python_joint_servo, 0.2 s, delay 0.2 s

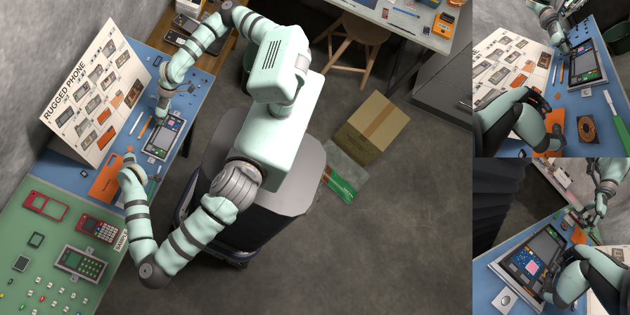R joints 58 43 -80 102 91 -47 -13, 370 -37 822, -3 -3 -100, 0 100 -3, 3, tips 15 28 90, 15 49 91, 6 36 57. L joints 24 65 -45 123 -141 55 173, 374 195 863, -1 0 -100, -65 76 0, 14, tips 14 -21 91, 14 -58 92, 5 -36 62. Torso joints 295. Base. Camera 80 625 2297, -1 -40 -92, -91 -38 17
right.servo_j([1.020, 0.750, -1.400, 1.775, 1.588, -0.824, -0.223])
right.gripper.move(0.003)
right.move_thumb(0.015, 0.028, 0.090)
right.move_index(0.015, 0.049, 0.091)
right.move_middle(0.006, 0.036, 0.057)
left.servo_j([0.420, 1.131, -0.777, 2.149, -2.468, 0.967, 3.017])
left.gripper.move(0.014)
left.move_thumb(0.014, -0.021, 0.091)
left.move_index(0.014, -0.058, 0.092)
left.move_middle(0.005, -0.036, 0.062)
torso.move(0.295)
base.move(0.000, 0.000, 0.000)

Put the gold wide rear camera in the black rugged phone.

right.servo_j([1.031, 0.723, -1.413, 1.731, 1.634, -0.852, -0.241])
right.gripper.move(0.000)
right.move_thumb(0.014, 0.030, 0.089)
right.move_index(0.015, 0.048, 0.090)
left.servo_j([0.420, 1.131, -0.777, 2.150, -2.469, 0.968, 3.017])
